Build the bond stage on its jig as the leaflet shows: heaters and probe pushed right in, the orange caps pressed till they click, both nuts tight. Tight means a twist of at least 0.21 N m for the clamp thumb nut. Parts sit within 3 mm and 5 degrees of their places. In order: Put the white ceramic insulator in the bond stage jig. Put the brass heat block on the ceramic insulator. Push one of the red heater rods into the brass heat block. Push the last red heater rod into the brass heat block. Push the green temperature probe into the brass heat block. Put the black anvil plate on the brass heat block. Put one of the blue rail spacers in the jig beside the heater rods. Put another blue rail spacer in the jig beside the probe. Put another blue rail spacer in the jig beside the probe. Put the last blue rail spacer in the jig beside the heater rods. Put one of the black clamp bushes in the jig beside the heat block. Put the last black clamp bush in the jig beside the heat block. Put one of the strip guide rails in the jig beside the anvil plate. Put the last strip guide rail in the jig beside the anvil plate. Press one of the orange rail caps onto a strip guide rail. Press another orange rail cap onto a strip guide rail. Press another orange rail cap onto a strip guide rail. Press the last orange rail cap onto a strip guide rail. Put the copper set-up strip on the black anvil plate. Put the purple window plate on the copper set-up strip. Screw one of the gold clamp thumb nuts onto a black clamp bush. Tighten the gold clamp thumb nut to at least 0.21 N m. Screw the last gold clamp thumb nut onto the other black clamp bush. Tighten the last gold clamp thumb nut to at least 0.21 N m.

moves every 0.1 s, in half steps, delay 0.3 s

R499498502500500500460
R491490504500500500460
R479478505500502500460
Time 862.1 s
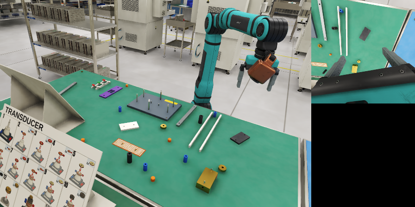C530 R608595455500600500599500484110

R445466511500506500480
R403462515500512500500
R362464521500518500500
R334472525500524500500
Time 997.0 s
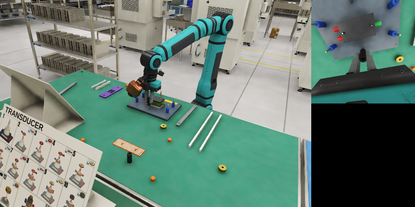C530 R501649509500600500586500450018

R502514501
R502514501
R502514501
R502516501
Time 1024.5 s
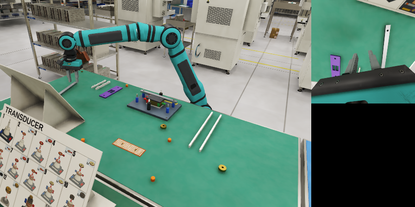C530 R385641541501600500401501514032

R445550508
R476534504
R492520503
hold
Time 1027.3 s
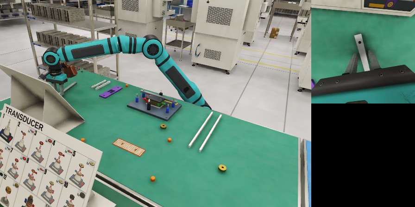C530 R367664543500600500403500524032

hold
R502496501500500500468
hold
hold
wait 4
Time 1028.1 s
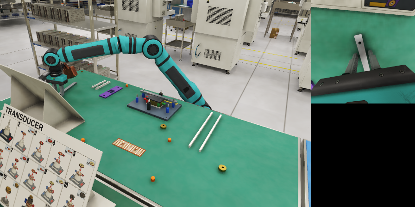C530 R367664543500600500403500524024

hold
R502488501
R502470501
R512436499500496500500
R529398496502490501500
R556374490502482501500
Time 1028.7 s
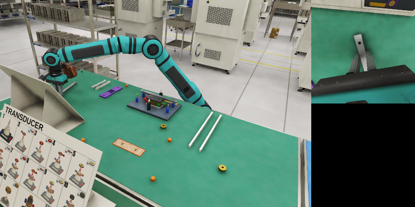C530 R366663543500600500403500524018

R592368481502474501500
R627384474500468500500
R653410466500462500500
R670436464500460500500
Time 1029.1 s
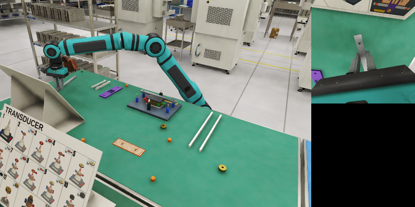C530 R373648542500600500401500517018

R679460464500456500500
R684476462501454498500
R687486461501452498500
R685492460501452498500
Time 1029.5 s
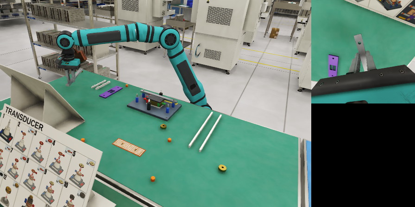C530 R396636536499600500400499497018

R687496461501450498500
R685496460500448500500
R686496463500448500500
R687496461500448500500
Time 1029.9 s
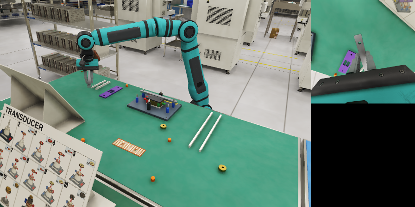C530 R424635530500600500404500472018

R687496461501450498500
R687496461501450498500
R684496462501452498500
R684498462500454500500
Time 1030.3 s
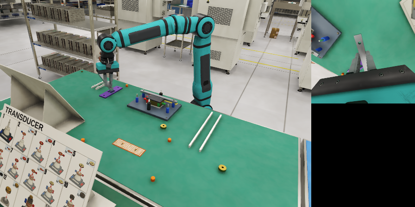C530 R451635524500600500415500447018

R685498460500456500500
R685502460500460500500
R685506460498462499500
R677516463498468499500
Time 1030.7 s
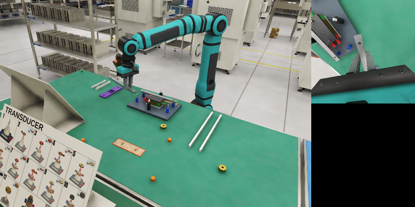C530 R479635518500600500431500428018

R667528465498472499500
R637536472500480500500
R599540480
R559536489501494498500
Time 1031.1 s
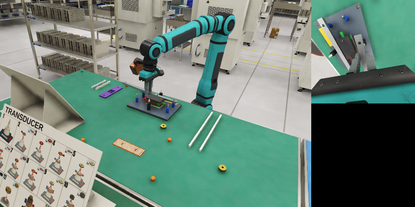C530 R506638512499600500445500417018

R530526495
R513514497
hold
R502500501
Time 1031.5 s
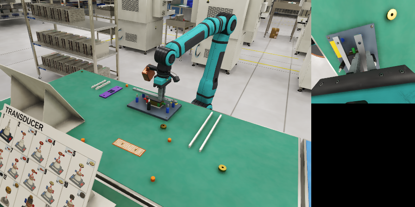C530 R518644509500600500450500414018

hold
hold
R502498501499500502500
hold
hold
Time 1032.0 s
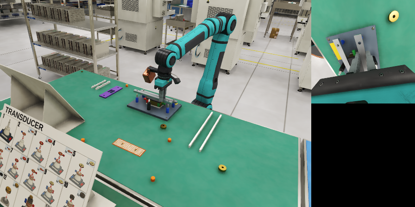C530 R519645509500600500450501414018

R501496503
hold
hold
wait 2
R499498502
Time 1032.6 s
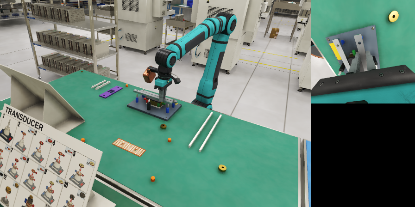C530 R519645509500600500450500414018

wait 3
R501500503
R501504503
R501508503
R501512503
R501514503
R501514503
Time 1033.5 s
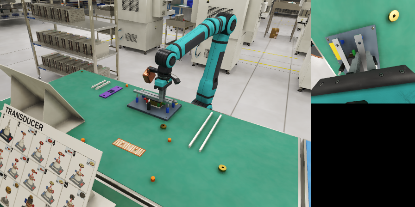C530 R518646509500600500450500414018

R500514500
R499514502
R499516502
R501514503
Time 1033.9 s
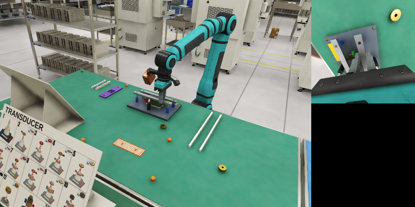C530 R519648509500600500450500414018

R501514503
R499514502
R499514502
R499512502
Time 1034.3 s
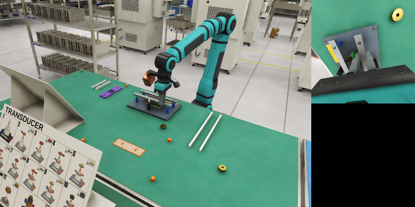C530 R519651509500600500450500414018

hold
hold
hold
R501498503
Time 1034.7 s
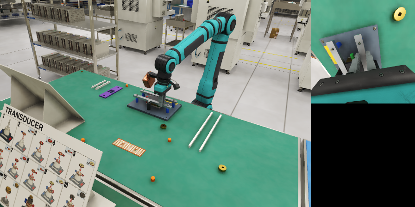C530 R519652509500600500450500414018

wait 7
R500498500500500500515
R500498500500500500512
hold
hold
R501494503
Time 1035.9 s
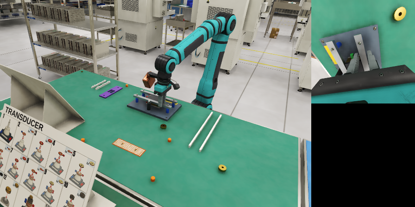C530 R518653509500600500450500414030

R501482503
R502464501
R503446495500498500500
R504436479500496500500
R508438444500488500500
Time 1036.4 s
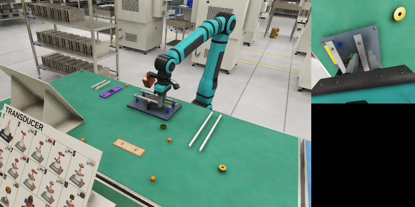C530 R518651509500600500450500414030

R514446404500480500500
R519462367500468500500
R524474344500460500500
R525486332498454499500
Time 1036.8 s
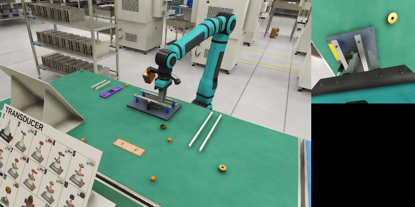C530 R519643505500600500452500412030

R528496326498450499500
R528510326498450499500
R528526331498454499500
R523548351498462499500
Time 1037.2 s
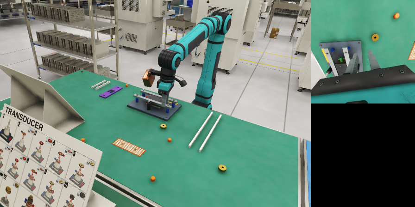C530 R522639482499600501471500404030

R520564378498470499500
R514566418
R510554453
R504536479
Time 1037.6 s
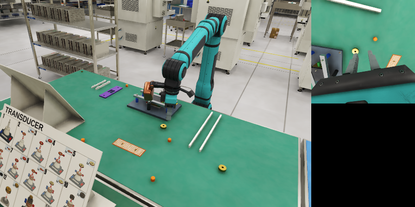C530 R526643457500600501494501400030

R504522493
hold
hold
hold
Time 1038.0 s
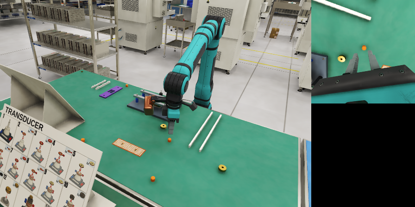C530 R527651449500600500500500400030

R501498503
hold
hold
hold
R502516501
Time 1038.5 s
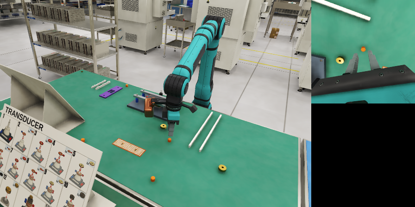C530 R527653449500600500500500400030

R502534501
R500548500
R500552500
R501546503
R501538503
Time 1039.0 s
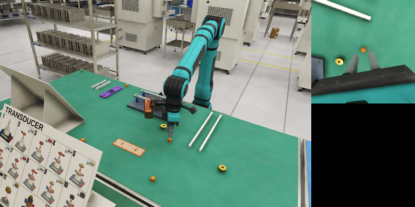C530 R527656449500600500500500400030

R501524503
hold
hold
hold
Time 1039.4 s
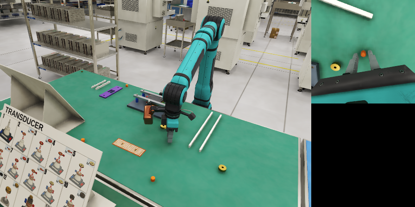C530 R527663449500600500500500400030

R502498501
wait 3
R502496501500500500470
hold
hold
